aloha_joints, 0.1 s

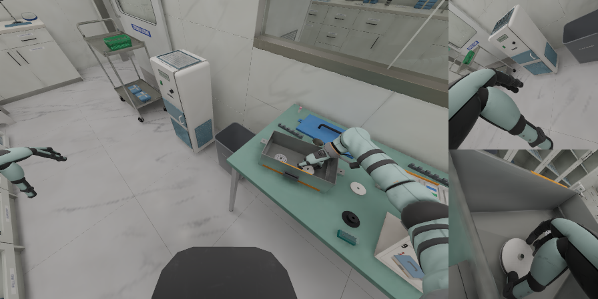R joints 37 53 -25 65 126 -101 -58, 483 -364 8, -2 -2 -100, 1 100 -2, 33, tips 13 7 92, 14 67 90, 5 38 53. L joints -50 78 63 132 103 -73 44, 319 442 251, 0 -1 -100, -100 0 0, 81, tips 13 10 103, 18 -89 104, 3 -90 105. Torso joints 241. Base. Head 0 44. Camera 136 3 580, 63 0 -78, 0 -100 0
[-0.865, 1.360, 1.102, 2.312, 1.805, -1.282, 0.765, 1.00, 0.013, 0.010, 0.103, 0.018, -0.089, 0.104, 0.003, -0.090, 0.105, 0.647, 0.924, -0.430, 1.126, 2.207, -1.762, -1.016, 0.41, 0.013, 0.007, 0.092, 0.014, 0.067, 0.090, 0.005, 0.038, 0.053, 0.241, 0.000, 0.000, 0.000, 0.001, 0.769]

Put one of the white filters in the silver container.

[-0.864, 1.367, 1.105, 2.311, 1.806, -1.284, 0.772, 1.00, 0.013, 0.010, 0.103, 0.018, -0.089, 0.104, 0.003, -0.090, 0.105, 0.648, 0.904, -0.432, 1.088, 2.199, -1.760, -1.045, 0.22, 0.013, 0.021, 0.091, 0.015, 0.056, 0.089, 0.005, 0.038, 0.053, 0.240, 0.000, 0.000, 0.000, 0.002, 0.769]
